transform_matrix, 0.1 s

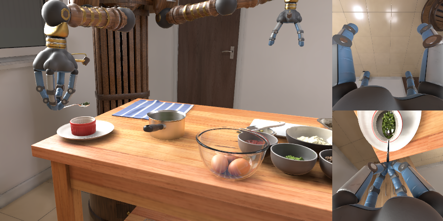R 840 -440 130, 5 -10 -99, 95 -31 7, 0, tips 0 -8 179, 10 1 180, 0 10 180, -10 0 180. L 524 812 302, 0 0 -100, 0 -100 0, 195, tips 0 110 179, 110 0 179, 0 -110 179, -110 0 179. Camera 1791 -439 365, -89 36 -28, 37 93 1
right matrix: 0.314 0.948 0.046 0.840 0.946 -0.309 -0.097 -0.440 -0.078 0.074 -0.994 0.130; gripper: 0.000; thumb: 0.000 -0.008 0.179; index: 0.010 0.001 0.180; middle: 0.000 0.010 0.180; ring: -0.010 0.000 0.180
left matrix: 1.000 0.000 -0.002 0.524 0.000 -1.000 -0.002 0.812 -0.002 0.002 -1.000 0.302; gripper: 0.195; thumb: 0.000 0.110 0.179; index: 0.110 0.000 0.179; middle: 0.000 -0.110 0.179; ring: -0.110 0.000 0.179

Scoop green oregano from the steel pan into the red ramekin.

right matrix: 0.314 0.948 0.046 0.841 0.946 -0.309 -0.097 -0.441 -0.078 0.074 -0.994 0.130; thumb: 0.000 0.019 0.160; index: -0.028 0.000 0.150; middle: 0.000 -0.029 0.150; ring: 0.029 0.000 0.150
left matrix: 1.000 0.000 -0.002 0.525 0.000 -1.000 -0.001 0.811 -0.002 0.001 -1.000 0.303
